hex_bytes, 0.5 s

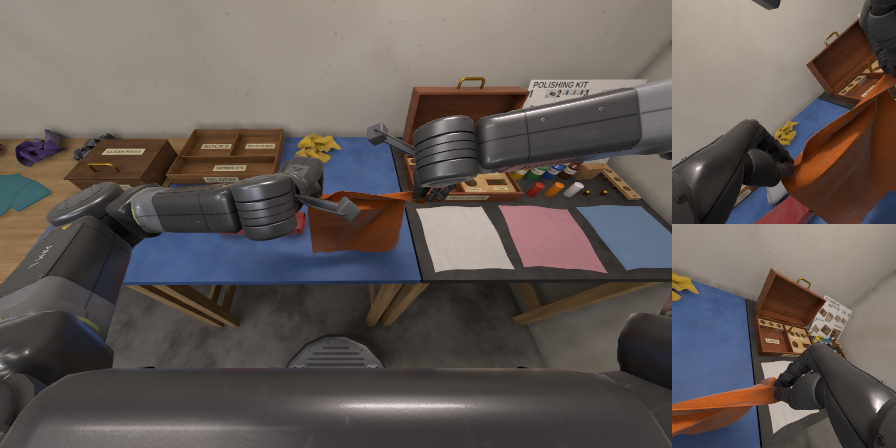R 182 364 342, 0 100 9, 57 -7 82, 0, tips 14 39 126, 21 51 126, 5 54 128, -12 47 122, -28 48 110. L -42 365 340, 7 94 33, -17 34 -93, 0, tips 14 -40 125, 20 -49 125, 5 -49 127, -13 -47 121, -27 -49 110. Base. Head 0 54. Camera 624, 0 82 58, 100 0 0

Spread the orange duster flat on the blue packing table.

800800800800800800FFF800800800800800800800800800800800800800800800800800800800800800FFF800800800800800800800800800800800800800800800800800800800800
